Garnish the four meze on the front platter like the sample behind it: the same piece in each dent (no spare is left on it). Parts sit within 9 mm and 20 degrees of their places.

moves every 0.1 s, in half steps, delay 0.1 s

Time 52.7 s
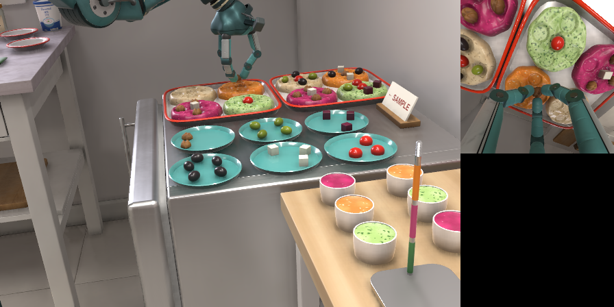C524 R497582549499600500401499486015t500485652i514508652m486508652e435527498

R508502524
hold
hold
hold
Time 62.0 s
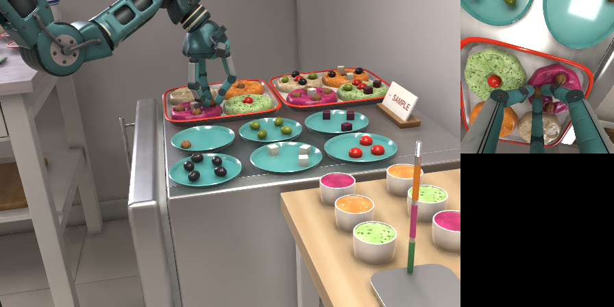C524 R482588521500600500401500512015t500485652i514508652m487508652e419546478

Rt500499500i501500500m499500500
R500502500t500498500i501501500m499501500
R500498500t500498500i502501500m498501500
R500484500t500497500i502501500m498501500
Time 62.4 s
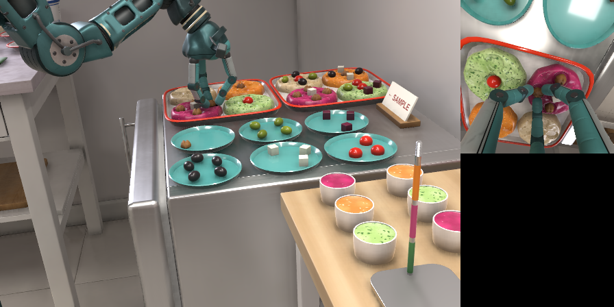C524 R482588521500600500401500512018t500483653i516509653m485508653e419546478

R500470498t500496500i503501500m497502500
R501472486
R502482470
R505490446500502500500
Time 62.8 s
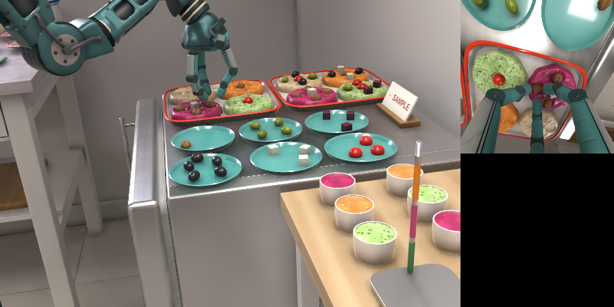C524 R482583518500600500401500512024t500479653i518510653m483510653e420547477

R507492424
R506496407500502500500
R507498402500502500500
R507500402500502500500
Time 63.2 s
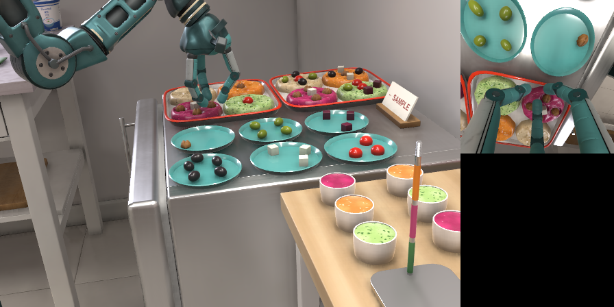C524 R484582500500600500401500514025t500479653i518511653m482510653e416550468

R507500402500502500500
R509500402498504500500
R509500402
R507502402
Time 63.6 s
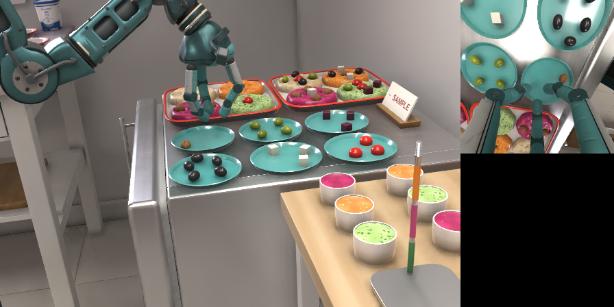C524 R485582479500600500401500516025t500479653i518511653m482510653e413552459

R507502402500502500500
R508502408
R506506420500502500500
R504510440
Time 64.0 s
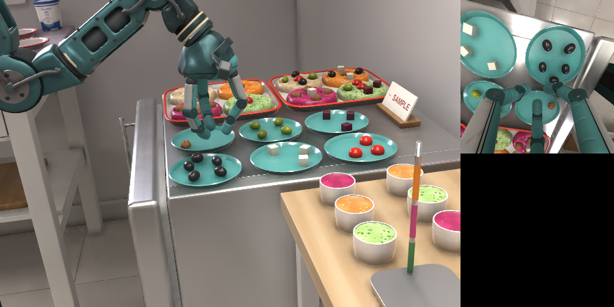C524 R487583460500600501401500517025t500479653i518511653m482510653e410553454

R503512462498502500500
R502508482
hold
hold
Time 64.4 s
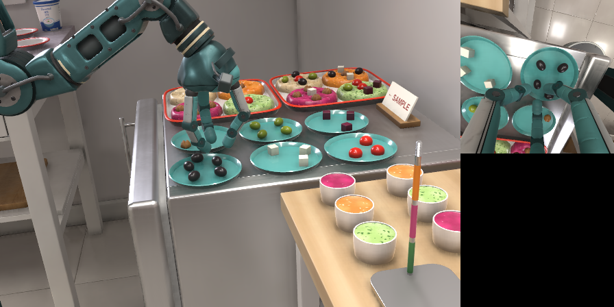C524 R487584454500600500402500518025t500479653i518511653m482510653e410553453

hold
R502522500
R502542500
R500542502
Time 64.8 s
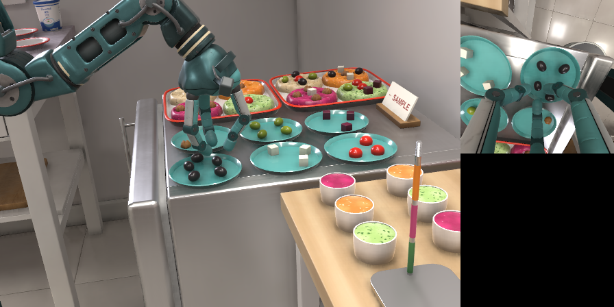C524 R488589454500600500402500518025t500479653i518511653m482510653e408554453

R500526502
R500512500
hold
hold
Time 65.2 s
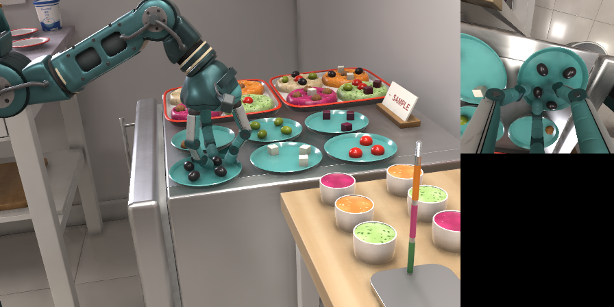C524 R487592455500600500402500518025t500479653i518511653m482510653e407554452

hold
Rt500506500i495497500m505497500
hold
Rt500506500i495497500m505497500
hold
Rt500504498i495497497m505497497
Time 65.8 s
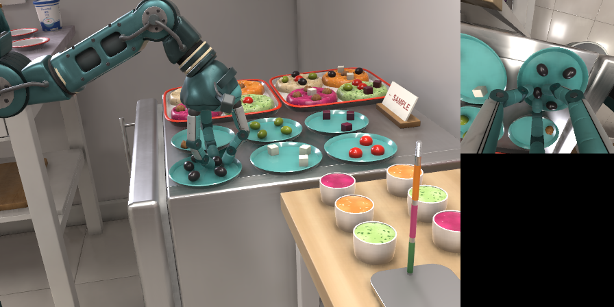C524 R487592455500600500402500518016t500484653i515509654m486508654e407554452

hold
R500494500
R500480500
R502466509500498500500
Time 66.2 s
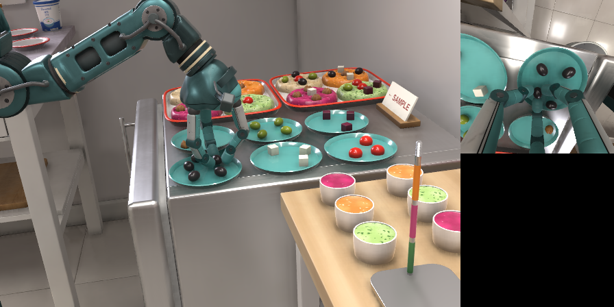C524 R487590455500600500402500518015t500485653i514508652m486508653e408554452

R506462524500496500500
R509466549500494502500
R514474574500492502500
R518482595500490500500
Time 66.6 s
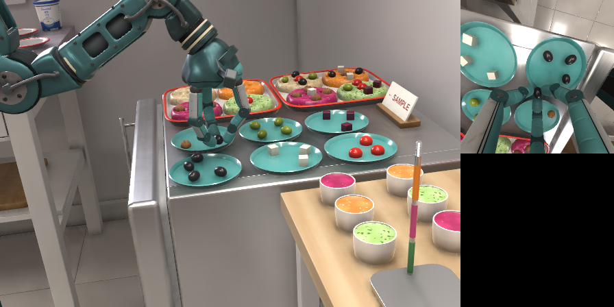C524 R489583464500600500401500514015t500485653i514508652m486508653e413553455

R520490606500488500500
R521496610502488500500
R521498612502488500500
R521498612500488500500
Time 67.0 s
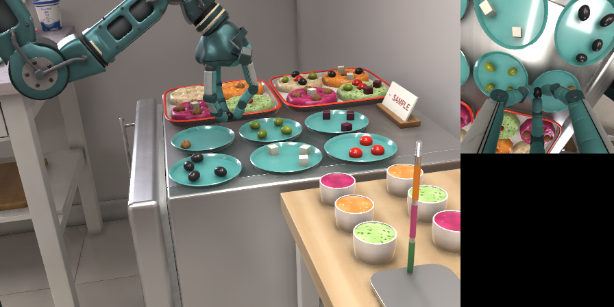C524 R494582487500600500400500505015t500485653i514508652m486508652e420550464

R521500612500488500500
R521500612502488498500
R521500612502486498500
R521498612502486500500
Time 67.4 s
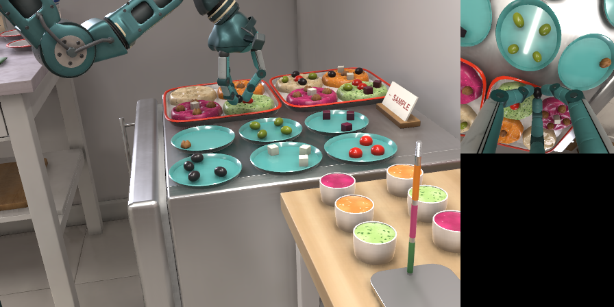C524 R498582511500600499400500496015t500485653i514508652m486508652e428544475

R521498610502488500500
R521500610500488498500
R521500612500488498500
R520500608502488500500
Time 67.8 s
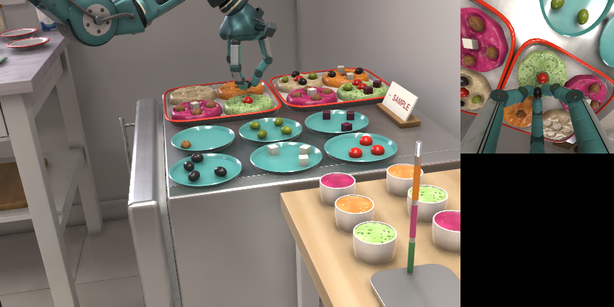C524 R503582535500600499401500487015t500485653i514508652m486508652e436533490

R520502598502488500500
R515502578500492498500
R512502553500494498500
R506502530
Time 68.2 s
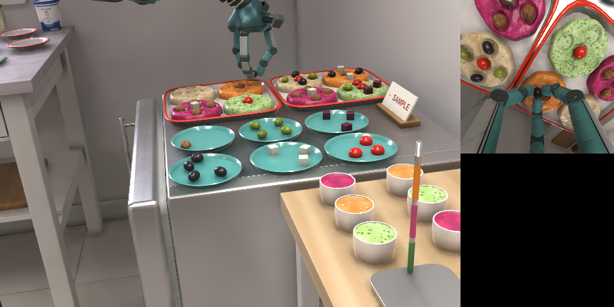C524 R506582552500600499402500480015t500485653i514508652m486508652e442517502

R502502511
R500500502502500500500
hold
hold
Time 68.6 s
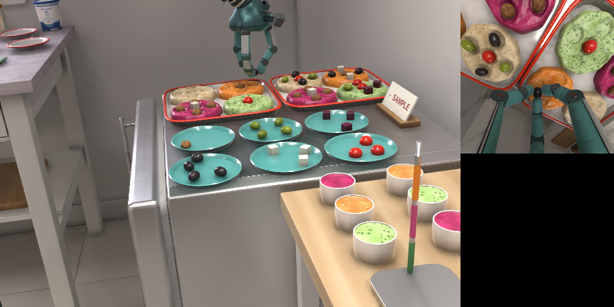C524 R506582554500600500402500479015t500485653i514508652m486508652e443515503

R498516502
R495528503
R495526503
R498516502
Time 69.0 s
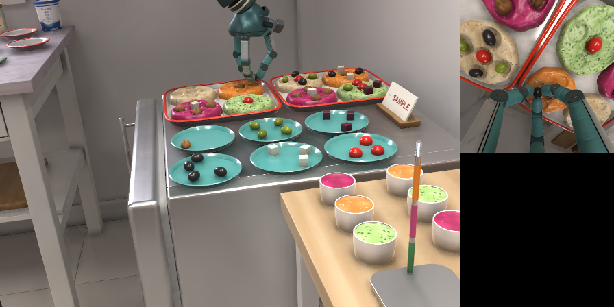C524 R505587554500600500402500479015t500485653i514508652m486508652e444513504

R500510500
hold
hold
hold
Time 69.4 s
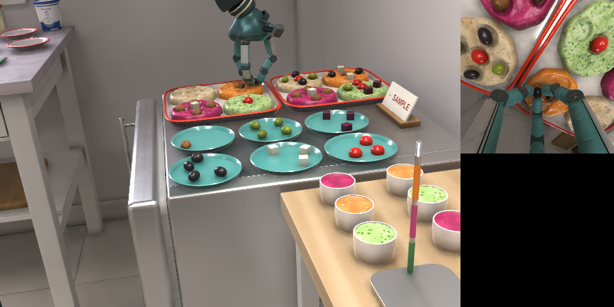C524 R505588554500600500402500479015t500485653i514508652m486508652e444512505

R500502500t500503499i497498499m503498499
Rt500501500i499499500m501499500
Rt500499500i501500500m499500500
R500498500t500499500i501501500m499501500
R500484500t500498499i502501499m498501499
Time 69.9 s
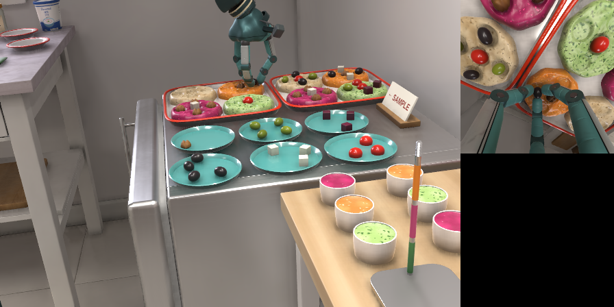C524 R505588554500600500402500479017t500483653i515509653m485508653e444511505

R498470498t500497500i502501500m498501500
R497472485500504500500t500497500i503502500m497502500
R492482468500510500500t500497500i502501500
R485490442500516500500
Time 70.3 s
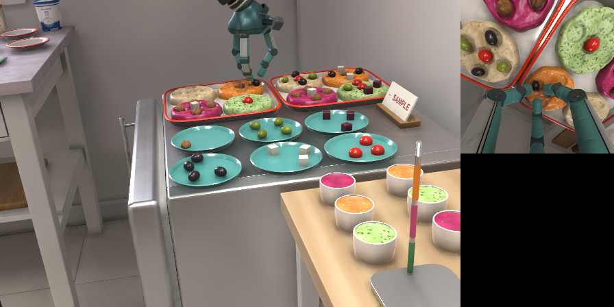C524 R505583552500600500402500482023t500480653i518510653m483510653e441519501

R481494421500522500500
R478498406500528500500
R477498400500530500500
R476498395498530502500
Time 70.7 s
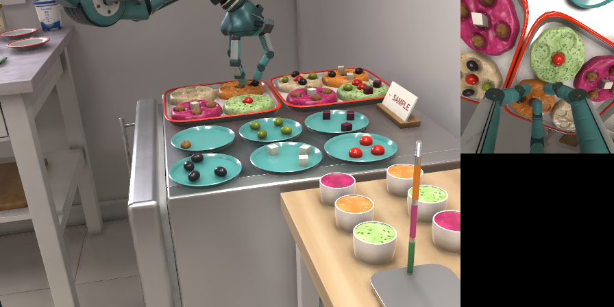C524 R501582535501600501400501499025t500479652i518510652m482510653e434535489

R476500395498530502500
R475500397500532502500
R478500396500532500500
R477500398498530500500
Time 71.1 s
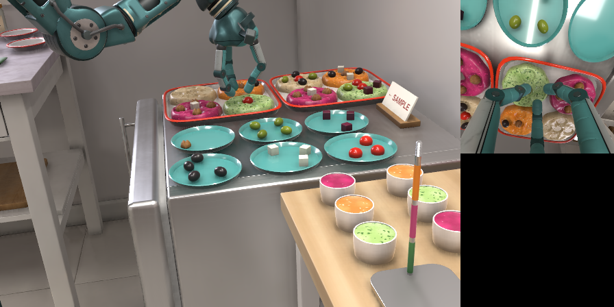C524 R495582513500600501402500521025t500479652i518511652m482510653e427544477

R475502397498530502500
R475500397498530502500
R477500398500530500500
R477500398500530500500
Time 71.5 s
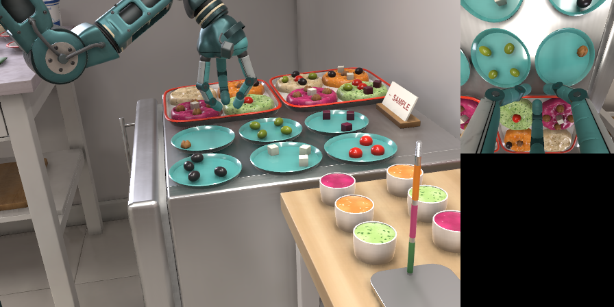C524 R490582491500600500409500542025t500479652i518511652m482510653e420549467

R475500397498530502500
R475500397498530502500
R475502397498530500500
R475502397500532500500
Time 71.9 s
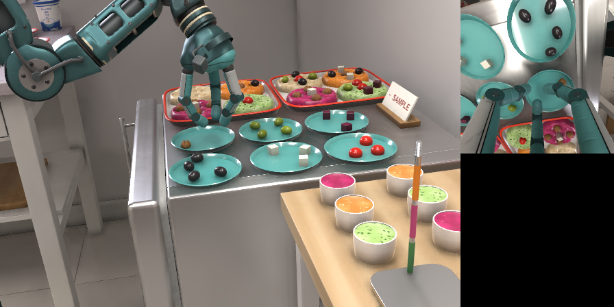C524 R485582470500600501421500561026t500479652i518511652m482510653e414552459

R477502400500530502500
R480504406498528502500
R480506417498524500500
R484510438498518500500
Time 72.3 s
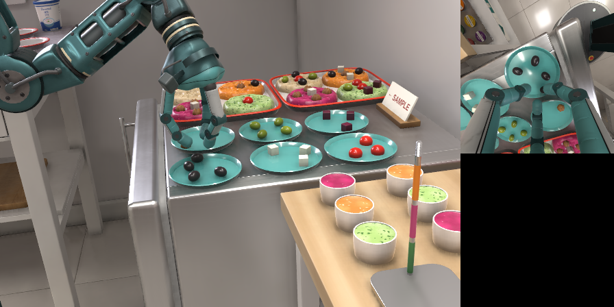C524 R480583449500600501436499577026t500479652i518511652m482510653e409554453

R492510460498512500500
R496508481
hold
hold
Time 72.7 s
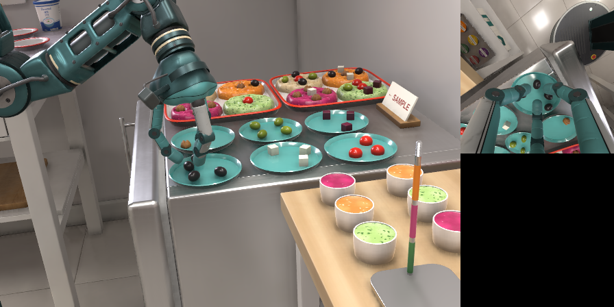C524 R478584441500600500442500581026t500479652i518511652m482510653e408554452

hold
R502500500500502500500
R502504500
R504522501500504500500
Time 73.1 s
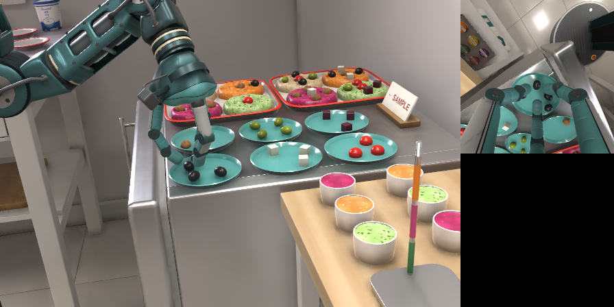C524 R479585441500600500442500582026t500479652i518511652m482510653e408554452

R504540503500506500500
R504540503
R502526500500502500500
R500512500
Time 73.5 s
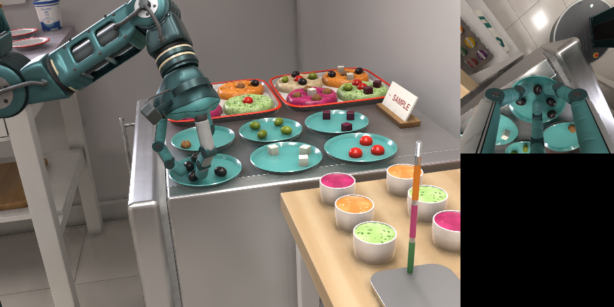C524 R479591442500600500445500583026t500479652i518511652m482510653e407554452

hold
hold
hold
Rt500505500i496498500m505497500
hold
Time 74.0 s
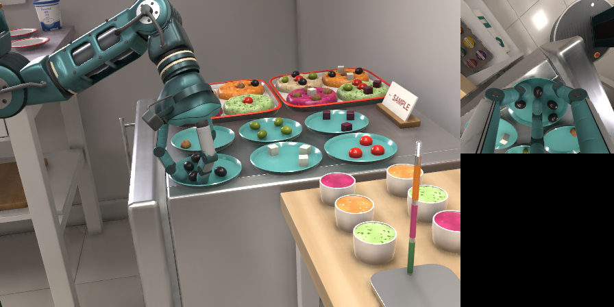C524 R479592442500600500445500583024t500480652i518510652m482510653e407554452

Rt500505500i496498500m505497500
Rt500505500i495497500m505497500
Rt500500499i499500500m503498500
Rt500503498i495497497m505497497
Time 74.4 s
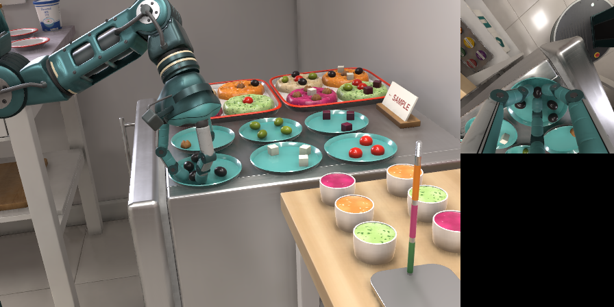C524 R479592442500600500445500583016t500484653i515509653m487508654e407554452

R500494500
R500480500
R500468508
R502462523500498500500i496498498
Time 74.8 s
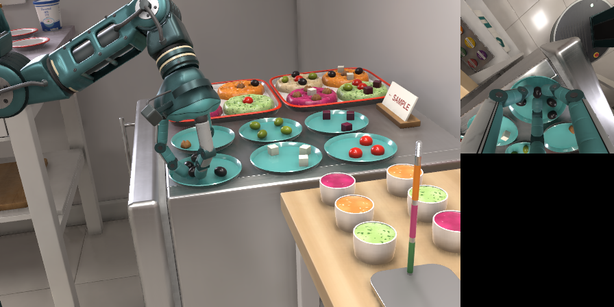C524 R479589442500600500445500583015t500484652i514508652m487507652e408554452

R505466548500494500500
R508474573500492500500
R510482594500492500500
R510488604500490502500
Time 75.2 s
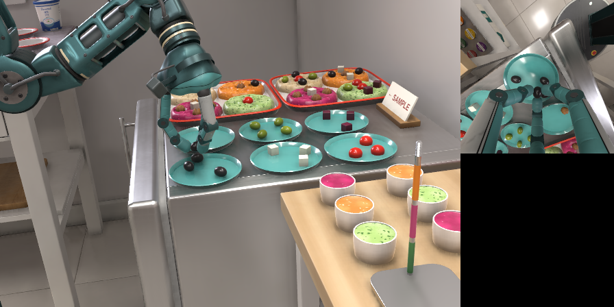C524 R481583456501600500441501581015t500484652i515508652m487507652e412553456

R511494608502490502500
R511498610502490500500
R511500610502490500500
R511500610500488500500
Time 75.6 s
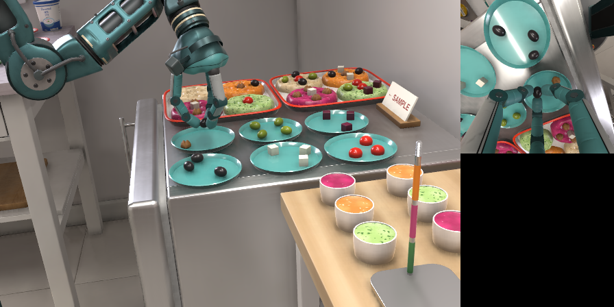C524 R483582480500600500435500576015t500484652i515508652m487507652e418550465

R511500610500488500500
R511500612502490500500
R511498610502490500500
R511498610502488498500
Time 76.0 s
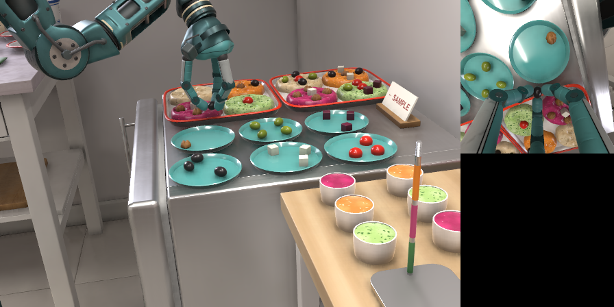C524 R485582503500600499429500570015t500484652i515508652m487507652e424545477

R511500610502488498500
R509500610502490500500
R511500610502490500500
R511500610502490500500
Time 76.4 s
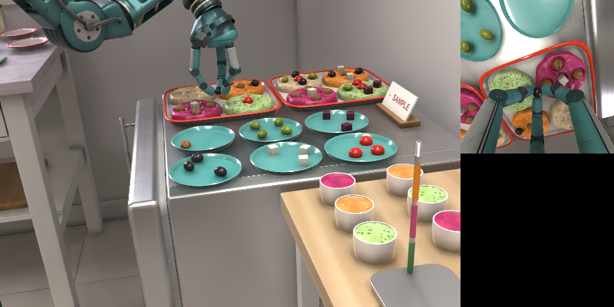C524 R487582527500600500424500564015t500484652i515508652m487507652e430536491

R510500606500490500500
R510500596500490498500
R507502577502492498500i497496498m503498498
R504502554502494500500i497496498m503498498
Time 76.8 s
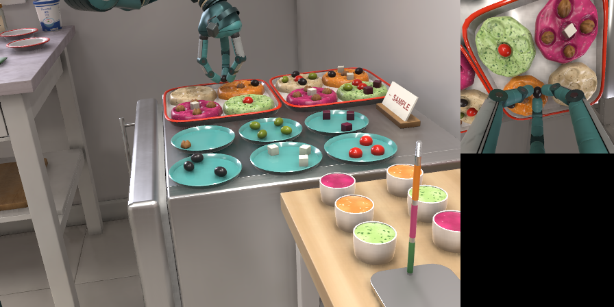C524 R490582547500600500419500559015t500484652i515508652m487507652e435521505

R502502531i497496498
Ri497496499
Ri497496499
Ri496496498
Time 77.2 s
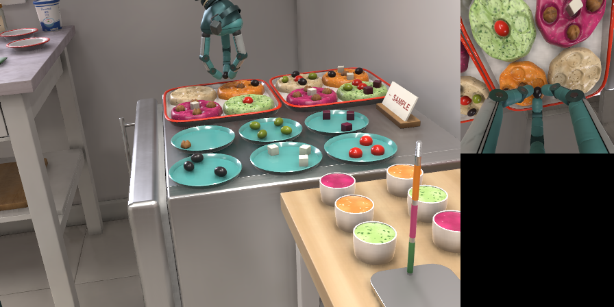C524 R490582551500600500419500558015t500484652i515508653m487507652e436515509

Ri496496498
Ri496496498
R500502500i496496498
R500514500i496496498
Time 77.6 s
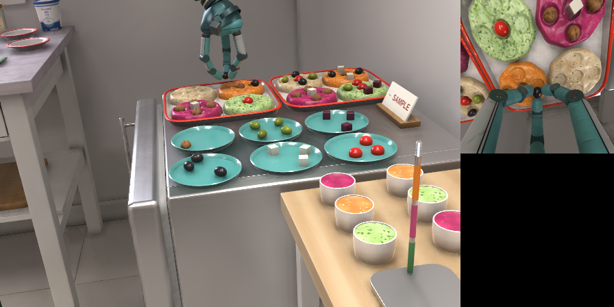C524 R490583551500600500419500558015t500484652i514508653m487507652e436515509

R500526502i496496498
R498526502t500504499i496496498
R500518502i496496498
R500510500i496496498
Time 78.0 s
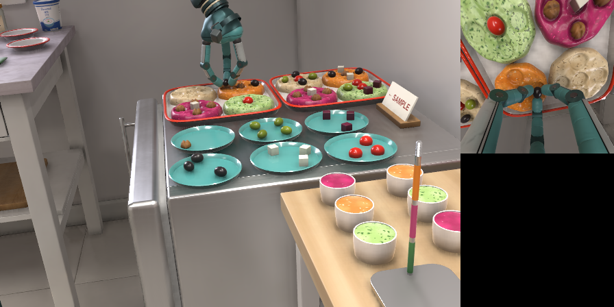C524 R490588551500600500419500558015t500484652i514508653m487507652e437512511

Rt500503499i496496498
Ri496496498m503498499
Ri496496498m503498499
Rt500502499i497497498m502498499
